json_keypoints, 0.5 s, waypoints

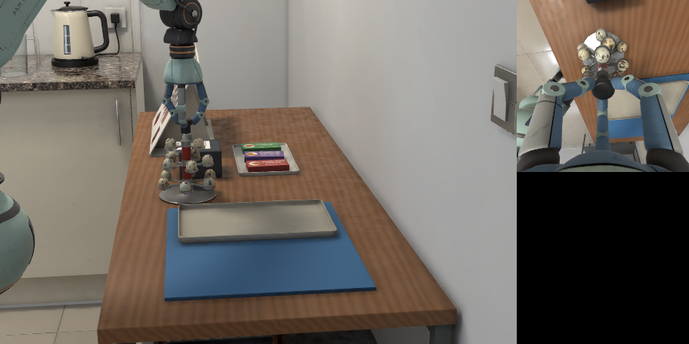R 507 86 190, 0 -1 -100, 39 -92 1, 27, tips 0 -21 145, 18 11 145, -20 11 146. Base. Camera -391 -1524 637, 54 79 -30, 82 -57 -1
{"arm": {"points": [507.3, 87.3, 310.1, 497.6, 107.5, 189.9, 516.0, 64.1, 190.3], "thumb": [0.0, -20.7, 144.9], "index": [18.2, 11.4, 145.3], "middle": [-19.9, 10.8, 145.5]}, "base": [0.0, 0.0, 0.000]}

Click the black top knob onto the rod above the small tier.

{"arm": {"points": [506.6, 87.0, 282.0, 499.9, 100.6, 161.8, 512.6, 70.6, 162.2], "thumb": [0.0, 10.7, 125.5], "index": [-20.3, -11.4, 112.9], "middle": [19.4, -11.8, 111.5]}}
